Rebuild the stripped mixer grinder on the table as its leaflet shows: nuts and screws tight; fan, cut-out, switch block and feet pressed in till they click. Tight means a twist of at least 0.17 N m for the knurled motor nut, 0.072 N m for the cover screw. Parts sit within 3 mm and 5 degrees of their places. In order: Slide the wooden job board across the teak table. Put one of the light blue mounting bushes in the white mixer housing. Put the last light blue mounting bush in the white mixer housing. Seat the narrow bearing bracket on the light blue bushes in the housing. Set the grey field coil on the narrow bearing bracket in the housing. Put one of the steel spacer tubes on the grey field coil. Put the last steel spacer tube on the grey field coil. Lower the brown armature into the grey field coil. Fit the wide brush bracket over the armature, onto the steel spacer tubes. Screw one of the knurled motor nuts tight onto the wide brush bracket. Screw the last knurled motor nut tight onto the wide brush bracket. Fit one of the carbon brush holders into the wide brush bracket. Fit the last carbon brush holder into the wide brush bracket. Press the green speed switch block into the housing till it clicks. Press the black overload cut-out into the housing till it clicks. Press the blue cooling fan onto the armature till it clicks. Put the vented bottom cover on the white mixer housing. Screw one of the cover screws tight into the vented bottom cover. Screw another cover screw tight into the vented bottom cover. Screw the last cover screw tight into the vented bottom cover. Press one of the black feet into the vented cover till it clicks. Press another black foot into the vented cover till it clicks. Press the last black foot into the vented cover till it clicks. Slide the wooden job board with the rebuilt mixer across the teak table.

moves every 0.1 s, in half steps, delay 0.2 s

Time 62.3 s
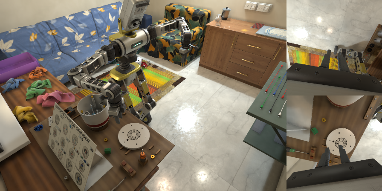C542 R463681401501600500524500597029e404633443 L581682555500600500432500427023e578626627

R500498500
Re502480499
Re502480499
Re502480499
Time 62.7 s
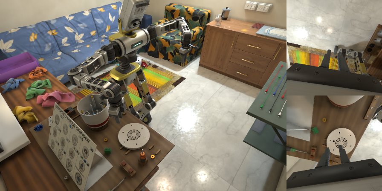C542 R463680401501600500524500597029e404633442 L581682555500600500432500427023e578626627

Re502480499
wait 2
R481498515501502502500
R461494534501506502503
R437490553500510500500
R423488565500512500500
R415488571500512500500
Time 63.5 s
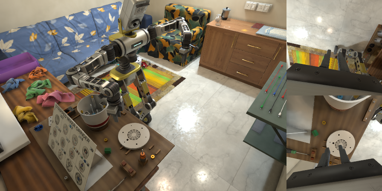C542 R459680404500600500526500597032e400632445 L581682555500600500432500427023e578626627

R416488572500512500500
R416488572500512500500
R415488571501512502503e431496591
R415488571503514501500e441504594
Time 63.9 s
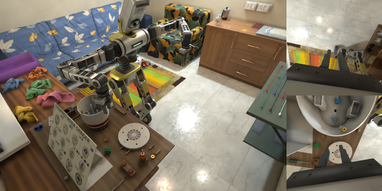C542 R442677418500600499534500594032e382630459 L581682555500600500432500427023e578626627

R413488567503514501503e446506602
R406490557503514501500e454506607
R401492546500516500500
R396494532500520500500
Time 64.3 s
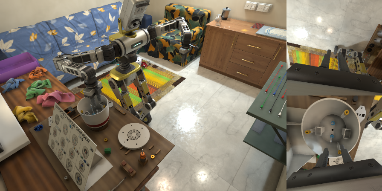C542 R424675433500600500543500590038e369630480 L581682555500600500432500427023e578626627

R392494519501522502505
R390496503503524501500e494500558
R389498491501524502503e497504538
R391500485501524502500e498504526
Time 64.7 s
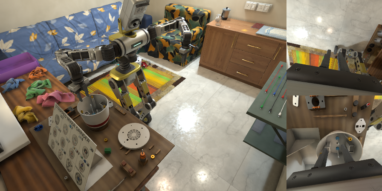C542 R401673441500600500555500583043e363630501 L581682555500600500432500427023e578626627

R391502485501524502503
R393512486498524501500
R394522488498524501500
R398538493499522503500e499508498
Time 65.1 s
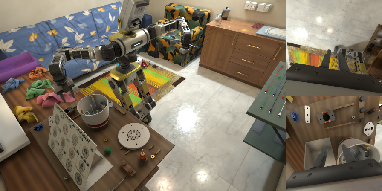C542 R378673438500600501569499572049e363631507 L581682555500600500432500427023e578626627

R407554498501520502500e502518499
R417570503498518501500e500524500
R427582507498514501503e501528502
R434588509499512503500e501530494
